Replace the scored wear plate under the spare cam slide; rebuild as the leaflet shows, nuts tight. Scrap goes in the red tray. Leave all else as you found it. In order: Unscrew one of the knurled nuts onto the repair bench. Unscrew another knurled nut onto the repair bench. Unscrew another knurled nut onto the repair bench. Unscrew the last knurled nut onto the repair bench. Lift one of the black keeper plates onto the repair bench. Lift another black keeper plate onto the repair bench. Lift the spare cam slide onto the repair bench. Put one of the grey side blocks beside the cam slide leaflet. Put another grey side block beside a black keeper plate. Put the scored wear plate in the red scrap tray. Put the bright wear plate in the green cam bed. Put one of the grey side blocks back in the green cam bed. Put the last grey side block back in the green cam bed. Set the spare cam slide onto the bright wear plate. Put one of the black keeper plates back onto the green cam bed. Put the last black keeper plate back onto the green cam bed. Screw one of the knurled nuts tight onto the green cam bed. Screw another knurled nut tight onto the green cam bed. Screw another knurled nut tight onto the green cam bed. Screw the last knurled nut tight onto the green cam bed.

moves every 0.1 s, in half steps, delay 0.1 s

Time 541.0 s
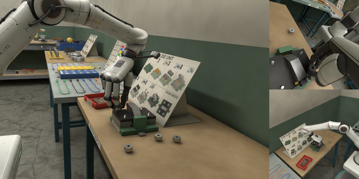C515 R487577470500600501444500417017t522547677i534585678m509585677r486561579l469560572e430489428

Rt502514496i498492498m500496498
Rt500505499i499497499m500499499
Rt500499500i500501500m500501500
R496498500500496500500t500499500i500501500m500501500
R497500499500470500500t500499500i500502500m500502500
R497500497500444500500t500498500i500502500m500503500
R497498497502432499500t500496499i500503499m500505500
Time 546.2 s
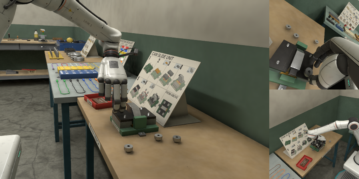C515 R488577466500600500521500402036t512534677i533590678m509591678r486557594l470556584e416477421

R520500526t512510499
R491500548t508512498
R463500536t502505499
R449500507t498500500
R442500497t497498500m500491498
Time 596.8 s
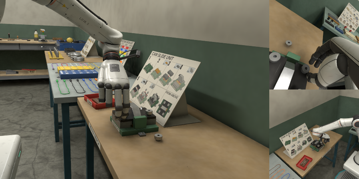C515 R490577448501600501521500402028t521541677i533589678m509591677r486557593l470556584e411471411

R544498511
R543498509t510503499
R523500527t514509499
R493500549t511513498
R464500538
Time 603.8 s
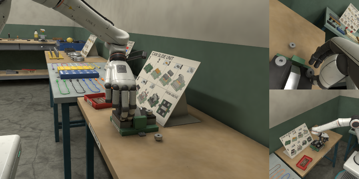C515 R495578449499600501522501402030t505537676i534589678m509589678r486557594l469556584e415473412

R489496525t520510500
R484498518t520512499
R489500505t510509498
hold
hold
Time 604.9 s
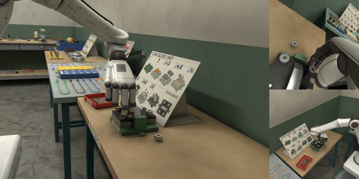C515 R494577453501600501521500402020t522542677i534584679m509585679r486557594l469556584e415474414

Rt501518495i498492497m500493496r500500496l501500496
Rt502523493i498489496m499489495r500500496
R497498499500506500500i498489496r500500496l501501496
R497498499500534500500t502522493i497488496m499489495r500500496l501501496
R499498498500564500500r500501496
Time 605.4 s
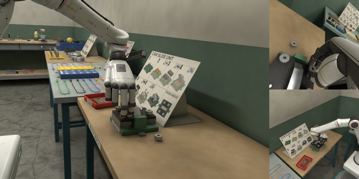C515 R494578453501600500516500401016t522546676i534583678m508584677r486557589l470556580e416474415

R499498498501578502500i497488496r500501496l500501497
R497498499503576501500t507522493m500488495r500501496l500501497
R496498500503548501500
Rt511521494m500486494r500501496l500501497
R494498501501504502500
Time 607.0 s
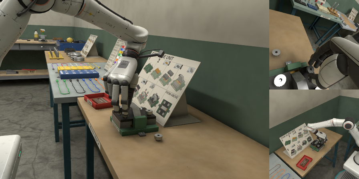C515 R494573453501600501461501408026t517542675i534587678m510590678r487559581l469559574e426481419

R509472492500490500500t503498501r499499506l500499505
R520490487500480500500l500500504
R529500481498472501500r500500503
R534500478500466500500t501500500m499500500r500500503l501500502
R536498478500464500500r500500503l501500502
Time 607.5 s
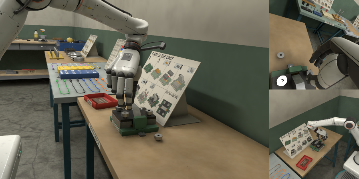C515 R499568450500600501477501403038t520537676i533596678m510596678r486557589l469557581e425479417

R536496478499464498500r500500503
R536496478499464498500r500500503l500499501
R535500476499464498500l500499501
R536506478499466498500
R534514478501466497500l501499501
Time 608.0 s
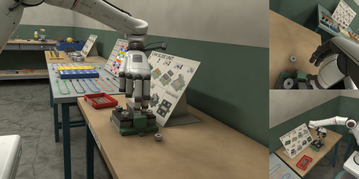C515 R508568445500600500508500400038t521537676i533596678m509596678r486557594l469556583e423477414

R534520478501466497500
R533524477499464498500
R534530478499464498500
R534536478501464497500
R534540478501466497500
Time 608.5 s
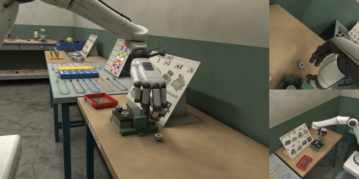C515 R518574440499600499540500408038t521537676i533596678m509596678r486557594l470555584e422475410

R531538480501470497500
R520538485501480497500
R509532492501490497500
R501520497
hold
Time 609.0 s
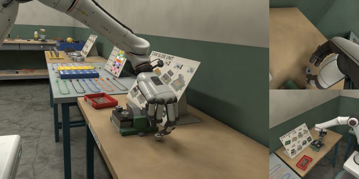C515 R525585436499600500560500420038t521537676i533596678m509596678r486557594l470555584e424475409

hold
hold
R497508497
R494518496
R495526498
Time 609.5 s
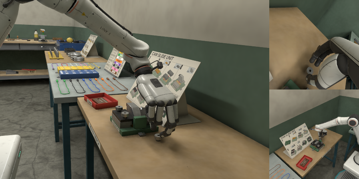C515 R525587436500600500560500420038t521537676i533596678m509596678r486557594l470555584e424476409

R497524499
R499514498
hold
hold
Rt500502500i500499500m500498500
Rt500505500i500497500m500496500
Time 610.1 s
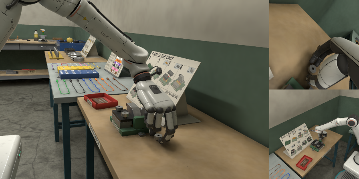C515 R525591436500600500560500420038t521537676i533596678m509596678r486557594l470555584e425476410

Ri500497500m500496500
Rt500504500i500497500m500496500
Rt500504500i500496500m500496500
Rm500496500
Rt500504500i500496500m500496500
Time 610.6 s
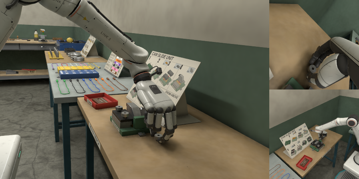C515 R525591436500600500560500420025t521544677i533591678m509589678r486557594l470555584e425476410

Rt500504500i500496500m500496500
Rt500499500m500501500
Ri500496501
Rm500501500
Rt500501500i500499500
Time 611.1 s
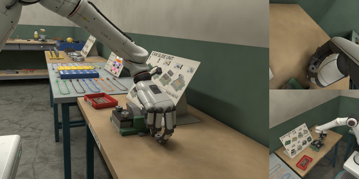C515 R525591436500600500560500420022t521544677i534586679m509589678r486557594l470555584e425476410

Rt501507499i500498499m500497499r500500499l500500499
Rt501510498i499497498m500496498r500500496l501500496
Rt501508498l501501496
R499494498t500508497i499496498m500496498r500500496l501501496
R499488498t500510497i499495498m500495498r500500496l501501496
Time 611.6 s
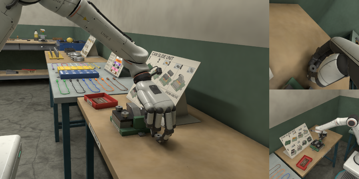C515 R525591436500600500560500420019t522546676i533586678m509587677r486557590l470556581e425476410

R499480498t501511497i499494498r500500496
R497476499r500501496l500501497
R497482499r500501496l500501497
Rr500501496l500501497
hold
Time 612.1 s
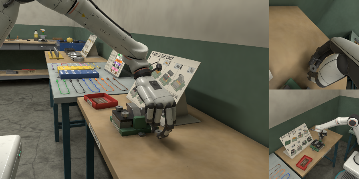C515 R524587436500600500560500420018t521547676i533585677m509587677r486557584l470558576e424475409

Rr499501497l500501498
R499494498
R496478506500496500500
R493460518500490500500r500502499
R488440532500484500500
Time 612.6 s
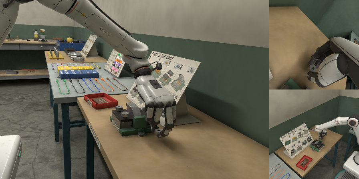C515 R524586437500600500561500421018t521547676i533585677m509587677r486558580l469559573e423475408

R484430542500478500500
R480438548500476500500t501511497m500494498r499502499
R478450555502472499500t501513497
R478466560502470499500t502515496i499493498m500493497
R475476563503468501500m500492497
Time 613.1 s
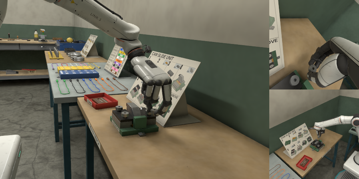C515 R520569451501600500578499437018t521547676i533585677m509587677r485561579l469559573e414470406

R475486568503466501500
R475490572502464499500m499492497
R473496573502464499500
R472496571502466499500
R477504558502470499500
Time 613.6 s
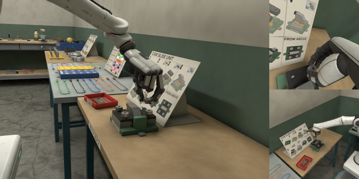C515 R514567469501600499593499463018t521547676i534585677m508587677r485561579l469559573e411470407

R482514543504476500500
R490528522504488500500
R498534505
R499524498
hold
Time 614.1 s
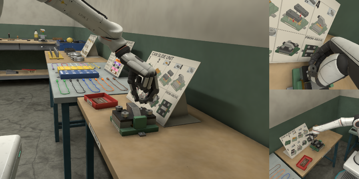C515 R510573479501600500598499479018t521547676i534585677m508587677r485561579l469559573e411471410

R498496496
Rt501510497i499495499m500495498l500501499
hold
hold
R500496496
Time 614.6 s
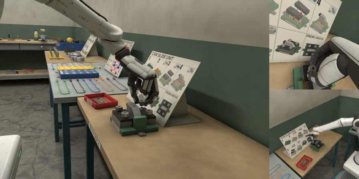C515 R510574479501600501598499479018t521547676i534585678m508587677r485561579l468560572e411471410

hold
hold
hold
R499500498
R499504498499500503500
R499508498
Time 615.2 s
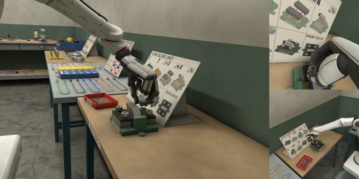C515 R510574479500600501598500479018t521547676i534585678m508587677r485561579l468560572e411471410

R499510498
R498510496
R498508496
R498504496
Rt500512497
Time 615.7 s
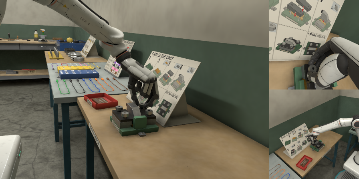C515 R510577479500600500598500479018t521546676i533585678m508587677r485561579l468560572e412471411

Rl501499500
hold
R498500496500506500500t501515496i499494498m500493498
R498500496500538500500t501516495i499493497
R501500497500572500500t501517495i499492497m500492497
R501500497498590501500t501516495
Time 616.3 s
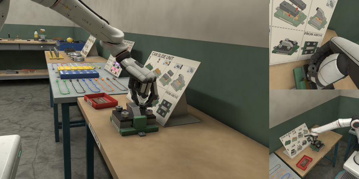C515 R510577479500600501592500461017t521547676i534585677m509587677r485561579l469559572e413472413

R499500498498592501500
R499500498499590503500
R499498498499588503500
R499498498497584503500
R498500496499578503500
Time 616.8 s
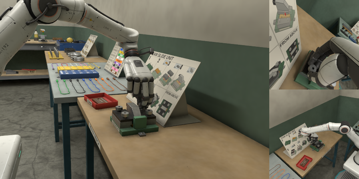C515 R510577479501600500523500403017t520547676i534584677m509586677r485561579l469559572e430493433

R497500497501568502500
R497500499501544502500
Rt503516495i498493498
R493500499501504502500
Rt507516496
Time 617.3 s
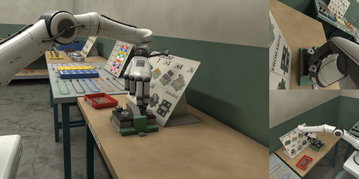C515 R511577479500600500491500400017t518548676i534584677m510587677r485561579l469559572e437503438

hold
Rt505513497i499495499m499493498
R495498498t502505498i499498499m499497499
Rt499500500i500500499m500501500
Rt500499500i500501500
R495498498500500500500t500498500i500502500m500502500
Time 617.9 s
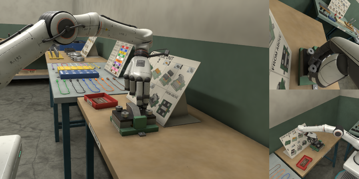C515 R511577479500600500491500400019t518546676i534585677m511588678r485561579l469559572e437503438

R494500496500476500500t500498500i500502500m500503500
R494500496502446499500t500497500i500502500m500505500
R497496497502428499500i500502500m500505500
R499494498502420499500m500501500
R507494516503434497500t501500500i499502500m499499500r501499502l500499502
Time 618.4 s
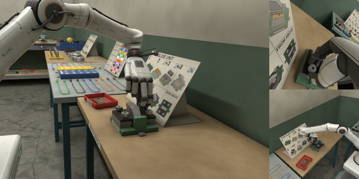C515 R510577479498600500532500405027t518543676i534588677m511593677r485561579l469559572e430493433

R521490548502466495500t502499500r501495505l500497507
R518490545i500502500m499499500r501497508
R492496508m499493498l501499505
R465496476m499491498r499501504
R450496465m499490497l501500501
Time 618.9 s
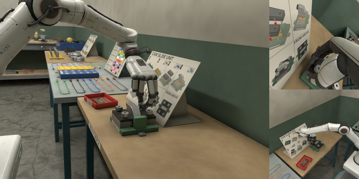C515 R511576483501600500553499415032t520542676i534591677m510600680r486558588l469556579e425487430

R465498461m499487496l501500501
R498498446m499489496
R523498453i498494499m500499500
R529496487i499498500m500504501r500499501l500500501
R534498513t502505500m500505502r500499502
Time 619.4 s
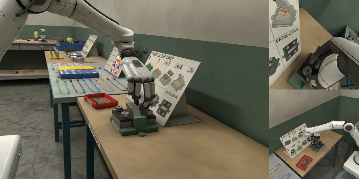C515 R510576475500600501553501415032t515536677i534590678m509588677r486558589l469556581e423482425

R547498517t507508499m500503501
R537500530t509511499i500501500
R504500559t508514498
R472498556t502506499l501499501
R462498512t499499500r500500502l501499502
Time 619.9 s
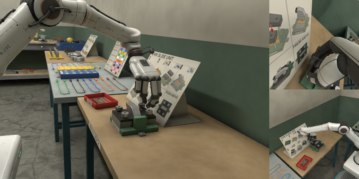C515 R515576485500600500553500415025t523545676i534591678m509591678r486557591l469556581e428490432

R459498472t498497500
R449500463m498493498
R463500460m498490497
R497500443m499491498
R522500451i499494499m500498500
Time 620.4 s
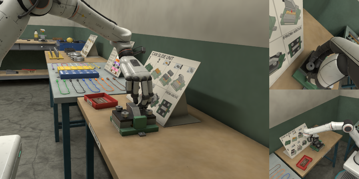C515 R507576478501600501553500416029t522542676i534594678m508590677r486557592l470555583e422483427

R530498489t499499501m501502501
R535498515t502505500
R547498517t506508499i500501500
R534498529t507511499
R502498558t505513498
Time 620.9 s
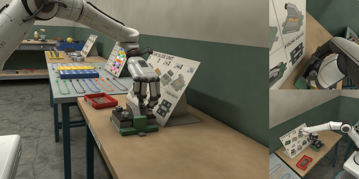C515 R516576478500600500553500415034t520536678i534591678m509591678r486557592l470555583e426486428

R471498554t501505499r500500501l500500501
R463498510t499499500
R461500471t499497501m499497499
R449500463m498493498
R463500460t499498500m498490497
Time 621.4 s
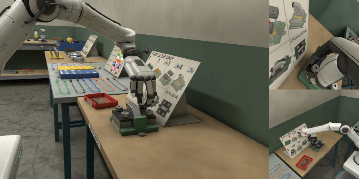C515 R509576481501600500554500416033t522542677i535595678m509597680r486557593l469555584e423485429

R497498444i499496500m499491497
R524500450i498493499m500498499
R529498487i500498500m500501501
R534500513t502505499m500502501
R547498517t506508499i500501500
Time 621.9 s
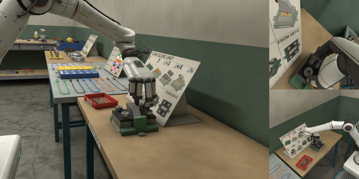C515 R512577476500600501553500415035t516534677i534591678m509590678r486557593l469555584e424484426

R537498530t508511499
R502498558t506514498
R470498555t501505499
R463498510t499499500
R461500471t498497501
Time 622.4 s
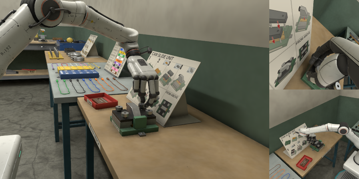C515 R514576486501600500553499415028t523545676i533591678m509597680r486557593l469555584e427491433

R449502463t498497501m499493498
R463500460m499490497
R497500443m500491497
R522500451i499494499m500498500
R530498489m500502501
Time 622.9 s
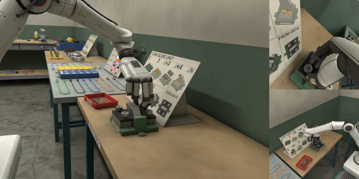C515 R509577474501600501553500416032t519537678i533592678m509589677r486557593l469555584e422481424

R535498515t502505499
R547498517t506508499i500501500
R536498528t508510498i500501500
R503498557t506513498
R471498554t502505499
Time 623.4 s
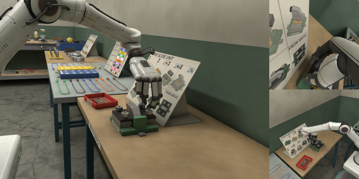C515 R516577483500600500553500415026t523544676i534592678m509591678r486557593l469555584e428490432

R463498510t499499500
R459500472t498497501
R449502463m499493498
R463500460m499490496
R497498443m499491497
